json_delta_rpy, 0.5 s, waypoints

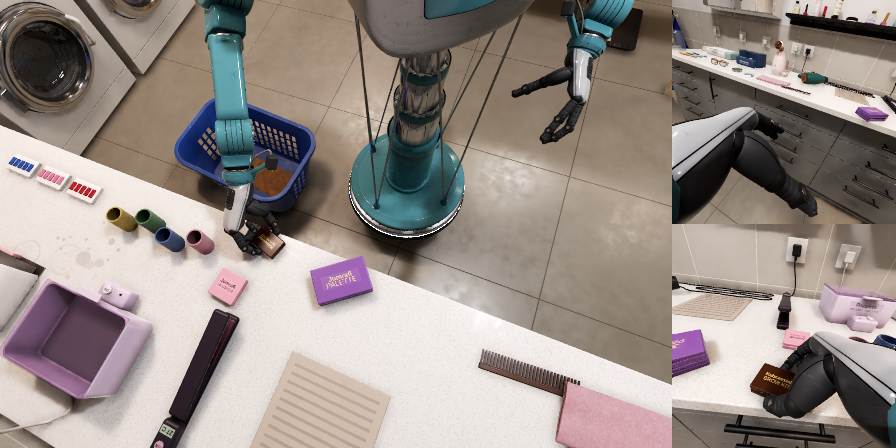R 302 -524 15, 49 27 -83, 48 -87 0, 26, tips 15 17 124, 15 72 125, 6 44 66. L 290 86 79, -5 -77 -64, -100 3 4, 96, tips 15 12 123, 21 -106 124, 4 -106 125. Camera 631 -416 761, -38 6 -92, 37 93 -10

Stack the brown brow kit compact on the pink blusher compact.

{"right": {"position": {"x": 19.6, "y": -37.0, "z": 55.5}, "rotation": {"roll": -0.3, "pitch": -0.4, "yaw": 4.0}, "grip": 0.11, "thumb": {"thumb_x": 0.6, "thumb_y": 12.1, "thumb_z": -1.1}, "index": {"index_x": 0.7, "index_y": -8.3, "index_z": -1.5}, "middle": {"middle_x": 0.0, "middle_y": 1.0, "middle_z": -3.8}}, "left": {"position": {"x": 0.0, "y": -0.2, "z": 0.0}}}
